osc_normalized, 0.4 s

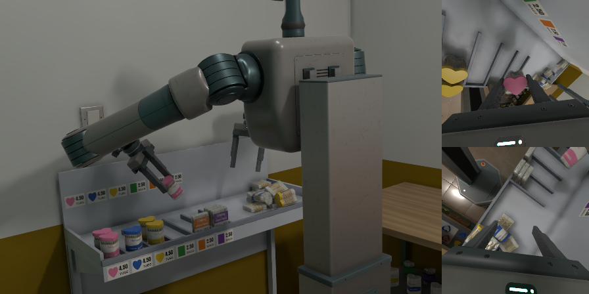R 556 -200 175, -4 27 -96, 90 43 9, 98. L 596 131 166, -12 -59 -80, 61 -68 41, 60. Base. Camera -992 999 630, 80 -56 -19, -58 -81 -5

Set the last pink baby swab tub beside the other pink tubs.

[-0.077, -0.245, -0.151, -0.213, 0.117, -0.690, -0.53, -0.001, 0.670, -0.009, 0.342, -0.228, -0.339, 0.09, 0.000, 0.000, 0.000]
